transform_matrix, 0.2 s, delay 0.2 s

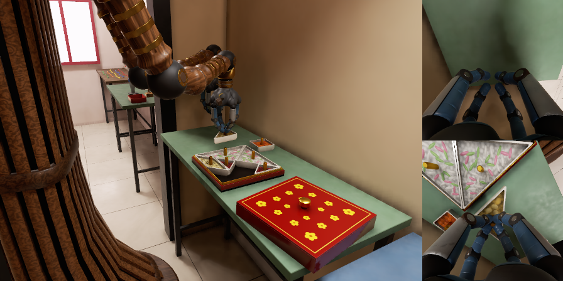R 559 178 100, 1 1 -100, -20 98 1, 6, tips 0 -12 178, 13 1 178, 0 13 179, -13 0 178. L 588 433 114, 0 0 -100, -67 -74 0, 22, tips 0 21 178, 21 0 179, 0 -21 179, -21 0 179. Camera 164 -877 476, 28 89 -36, 95 -30 0
right matrix: -0.979 -0.203 0.007 0.559 -0.203 0.979 0.007 0.178 -0.009 0.006 -1.000 0.100; gripper: 0.006; thumb: 0.000 -0.012 0.178; index: 0.013 0.001 0.178; middle: 0.000 0.013 0.179; ring: -0.013 0.000 0.178
left matrix: 0.742 -0.670 -0.004 0.588 -0.670 -0.742 -0.002 0.433 -0.002 0.004 -1.000 0.114; gripper: 0.022; thumb: 0.000 0.021 0.178; index: 0.021 0.000 0.179; middle: 0.000 -0.021 0.179; ring: -0.021 0.000 0.179

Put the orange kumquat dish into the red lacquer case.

right matrix: -0.961 0.276 0.003 0.532 0.276 0.961 -0.006 0.094 -0.005 -0.005 -1.000 0.126; gripper: 0.000; thumb: 0.000 0.012 0.162; index: -0.021 0.000 0.152; middle: 0.000 -0.021 0.152; ring: 0.020 -0.001 0.153
left matrix: 0.743 -0.670 -0.002 0.634 -0.670 -0.743 -0.002 0.331 0.000 0.003 -1.000 0.104; thumb: 0.000 0.020 0.179; ring: -0.022 0.000 0.178
